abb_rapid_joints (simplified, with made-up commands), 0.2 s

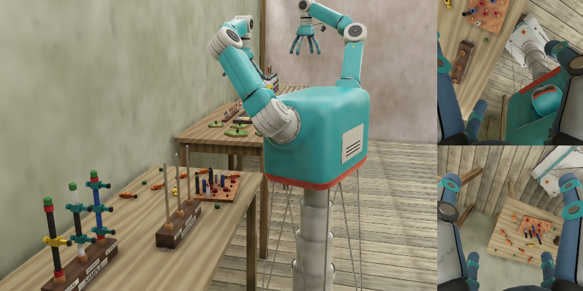R joints -1 145 17 67 141 -116 -91, 317 -480 615, 0 0 -100, 0 100 0, 126, tips 0 -73 123, 72 0 123, 0 72 123, -72 0 123. L joints 136 25 -84 65 -45 100 -13, 369 -41 533, 0 0 -100, 9 -100 0, 97, tips 0 57 123, 94 0 110, 0 -54 123, -94 0 110. Torso joints 430. Base. Camera -605 1328 728, 61 -74 -28, -78 -63 -2
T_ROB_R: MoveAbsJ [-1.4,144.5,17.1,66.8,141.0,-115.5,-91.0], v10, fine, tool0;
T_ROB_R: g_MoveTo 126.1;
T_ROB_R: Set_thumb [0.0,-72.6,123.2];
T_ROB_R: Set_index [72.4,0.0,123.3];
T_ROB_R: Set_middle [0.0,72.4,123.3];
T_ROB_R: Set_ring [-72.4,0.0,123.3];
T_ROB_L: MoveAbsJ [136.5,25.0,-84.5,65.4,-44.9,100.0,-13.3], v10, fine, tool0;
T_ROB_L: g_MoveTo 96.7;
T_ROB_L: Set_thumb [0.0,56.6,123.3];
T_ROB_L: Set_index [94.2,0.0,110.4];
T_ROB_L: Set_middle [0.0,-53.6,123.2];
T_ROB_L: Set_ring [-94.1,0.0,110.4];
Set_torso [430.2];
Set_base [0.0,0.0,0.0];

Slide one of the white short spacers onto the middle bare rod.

T_ROB_R: MoveAbsJ [-1.5,144.5,17.1,66.7,140.9,-115.6,-91.0], v10, fine, tool0;
T_ROB_L: MoveAbsJ [132.8,28.8,-88.0,75.7,-46.6,91.7,-8.8], v300, fine, tool0;
T_ROB_L: g_MoveTo 80.8;
T_ROB_L: Set_thumb [0.0,50.5,123.3];
T_ROB_L: Set_index [96.1,0.0,108.7];
T_ROB_L: Set_middle [0.0,-41.6,123.2];
T_ROB_L: Set_ring [-96.1,0.0,108.7];
Set_base [-0.3,0.0,0.0];
